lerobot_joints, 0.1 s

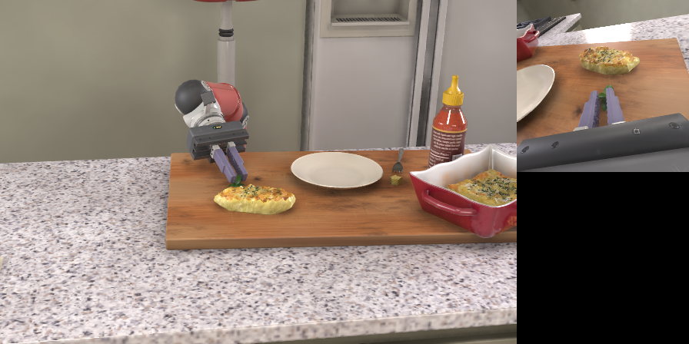R joints 45 35 -33 40 63 58 133, 536 -562 956, 82 -40 -41, -44 -90 0, 13. Torso joints 177. Camera 1378 -1651 1539, -54 75 -39, 80 59 2
{"j1.pos": 45.1, "j2.pos": 34.8, "j3.pos": -32.6, "j4.pos": 40.3, "j5.pos": 63.1, "j6.pos": 58.0, "j7.pos": 133.2, "grip.pos": 12, "t1.pos": 177.4}

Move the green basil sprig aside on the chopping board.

{"j1.pos": 45.8, "j2.pos": 34.3, "j3.pos": -32.5, "j4.pos": 40.1, "j5.pos": 63.2, "j6.pos": 58.9, "j7.pos": 133.1, "grip.pos": 11, "t1.pos": 177.4}
